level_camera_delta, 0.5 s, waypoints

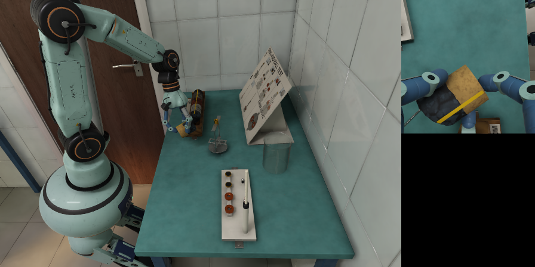R -127 578 792, 10 96 -27, -71 26 65, 44, tips 0 -34 146, 19 11 143, -29 17 146. Base. Camera 1545, -6 61 79, 100 9 0

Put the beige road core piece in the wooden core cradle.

R509519611488412538485t500521493i496493497m516478491 B500500500
